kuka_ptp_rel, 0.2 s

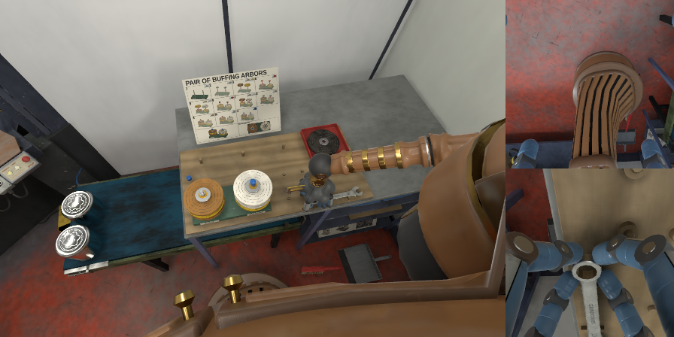R joints 73 71 -140 113 -136 65 -64, 401 -375 37, -3 -12 -99, 60 -79 7, 27, tips 0 -24 177, 20 -2 176, 2 24 177, -28 -2 180. L joints 43 72 94 128 107 98 -135, -32 667 359, 0 0 -100, 82 58 0, 195, tips 0 110 179, 110 0 179, 0 -110 179, -110 0 179. Torso joints 642. Base. Head -17 60. Camera 98 -19 989, 47 -15 -87, -29 -96 0

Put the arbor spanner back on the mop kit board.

R: PTP_REL {A1 0.54, A2 1.86, A3 1.99, A4 3.51, A5 2.08, A6 1.97, A7 2.39}
R: GRIP(35.8)
R: SET_thumb({thumb_x 0.0, thumb_y -6.1, thumb_z 1.1})
R: SET_index({index_x 8.7, index_y 0.9, index_z 1.7})
R: SET_middle({middle_x -0.9, middle_y 5.9, middle_z 0.8})
R: SET_ring({ring_x -4.1, ring_y 0.9, ring_z -0.1})
